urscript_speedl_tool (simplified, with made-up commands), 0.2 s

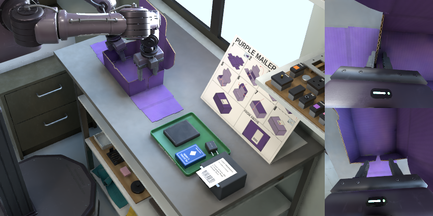R -50 1188 1426, -6 99 11, 86 -1 50, 58. L -173 1265 1638, 20 97 11, 50 0 -86, 20. Base. Camera 1282, 1 69 72, 100 -1 0

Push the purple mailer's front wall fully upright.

right: speedl(in_tool([0.000, 0.000, 0.000, 0.00, 0.00, 0.00]), a=5)
right: rq_move(120)
left: speedl(in_tool([0.002, -0.002, 0.003, 0.00, 0.00, 0.00]), a=5)
left: rq_move(255)
set_base([0.000, 0.000, 0.00])
